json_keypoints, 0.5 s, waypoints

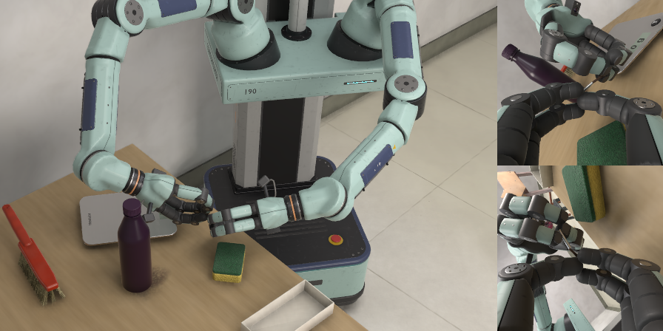R 614 -364 89, 11 86 -49, -46 -40 -80, 0, tips 0 -8 158, 15 6 159, -15 6 159. L 668 -369 92, -7 -97 -23, -68 21 -70, 0, tips 0 8 157, 15 -5 159, -15 -5 159. Camera 1993 -596 1390, -75 18 -64, 20 98 4
{"right": {"points": [601.2, -467.6, 148.0, 618.9, -360.0, 96.9, 609.7, -367.9, 81.0], "thumb": [0.0, -7.9, 157.6], "index": [15.2, 6.0, 159.3], "middle": [-15.2, 5.5, 159.5]}, "left": {"points": [676.7, -252.5, 119.3, 661.5, -366.9, 85.1, 675.1, -371.2, 99.2], "thumb": [0.0, 7.6, 157.4], "index": [15.2, -4.8, 159.2], "middle": [-15.2, -4.6, 159.0]}}

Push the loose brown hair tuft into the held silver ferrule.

{"right": {"points": [602.2, -469.4, 144.5, 619.3, -361.7, 93.4, 611.3, -370.0, 77.1], "thumb": [0.0, -6.4, 157.2], "index": [15.2, 4.6, 158.5], "middle": [-15.2, 4.1, 158.3]}, "left": {"points": [677.3, -252.5, 119.3, 661.8, -366.8, 84.6, 675.9, -371.3, 99.2], "thumb": [0.0, 4.1, 154.9], "index": [15.2, -1.9, 157.3], "middle": [-15.2, -1.7, 157.1]}}
